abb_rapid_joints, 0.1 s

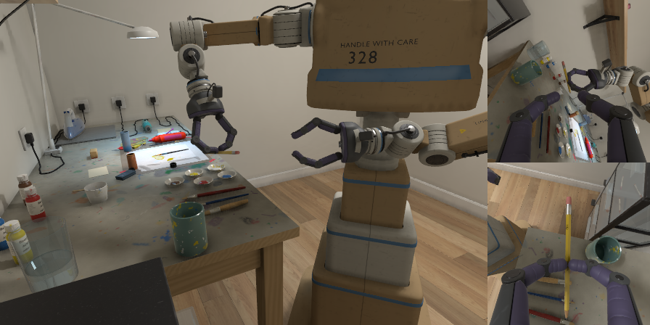R joints 87 81 -88 116 -60 7 161, 374 -362 960, 30 39 -87, 82 -57 3, 1, tips 0 -10 130, 0 7 131. L joints 54 6 -115 94 40 -15 -154, 331 -181 982, 39 -92 0, -37 -15 92, 26, tips 0 22 146, 0 -21 147. Torso joints 528. Camera 971 -49 1185, -86 -36 -35, -37 93 -5
T_ROB_R: MoveAbsJ [86.8,81.1,-88.4,116.4,-59.8,6.7,161.1], vmax, fine, tool0;
T_ROB_R: g_MoveTo 0.8;
T_ROB_R: Set_thumb [0.0,-10.2,130.2];
T_ROB_R: Set_index [0.0,7.2,130.8];
T_ROB_L: MoveAbsJ [53.9,5.9,-115.0,94.1,39.7,-15.2,-154.3], vmax, fine, tool0;
T_ROB_L: g_MoveTo 25.6;
T_ROB_L: Set_thumb [0.0,21.5,146.0];
T_ROB_L: Set_index [0.0,-20.7,146.8];
Set_torso [528.1];

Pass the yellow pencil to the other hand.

T_ROB_R: MoveAbsJ [84.4,82.1,-88.1,125.8,-56.3,4.3,166.0], vmax, fine, tool0;
T_ROB_R: g_MoveTo 0.0;
T_ROB_R: Set_thumb [0.0,-3.2,125.0];
T_ROB_R: Set_index [0.0,-4.5,122.9];
T_ROB_L: MoveAbsJ [53.9,4.4,-114.4,92.1,38.8,-15.2,-153.4], vmax, fine, tool0;
T_ROB_L: g_MoveTo 26.1;
T_ROB_L: Set_thumb [0.0,21.6,146.3];
T_ROB_L: Set_index [0.0,-21.1,146.9];
